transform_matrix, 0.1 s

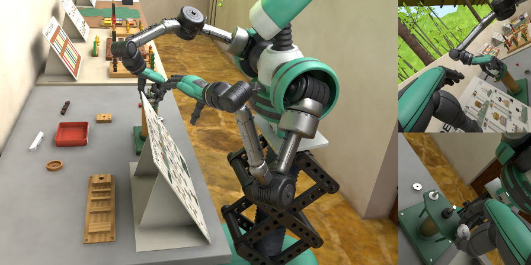R 475 -62 1014, -1 1 -100, -90 -43 0, 24, tips 14 26 124, 23 65 125, 6 66 125, -10 43 56, -22 41 51. L 410 207 1117, 31 -52 -80, -41 68 -60, 96, tips 15 12 123, 21 -106 124, 4 -106 125, -13 -107 122, -28 -104 102. Base. Camera 584 1169 1536, -20 -86 -46, -98 19 7
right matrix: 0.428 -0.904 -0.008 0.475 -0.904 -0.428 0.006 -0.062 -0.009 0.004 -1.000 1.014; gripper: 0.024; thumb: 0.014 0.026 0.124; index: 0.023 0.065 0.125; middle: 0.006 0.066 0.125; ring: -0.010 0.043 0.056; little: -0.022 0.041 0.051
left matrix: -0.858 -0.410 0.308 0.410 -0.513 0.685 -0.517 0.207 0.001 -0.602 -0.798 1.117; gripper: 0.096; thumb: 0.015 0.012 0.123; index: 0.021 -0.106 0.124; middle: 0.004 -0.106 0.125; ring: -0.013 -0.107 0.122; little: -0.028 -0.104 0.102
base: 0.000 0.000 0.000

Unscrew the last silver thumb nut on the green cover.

right matrix: 0.416 -0.909 -0.008 0.475 -0.909 -0.416 0.006 -0.063 -0.009 0.004 -1.000 1.014; gripper: 0.009; thumb: 0.016 0.035 0.122; index: 0.023 0.062 0.124; middle: 0.006 0.062 0.124; little: -0.021 0.041 0.051
left matrix: -0.858 -0.410 0.308 0.410 -0.513 0.686 -0.517 0.206 0.001 -0.602 -0.799 1.118
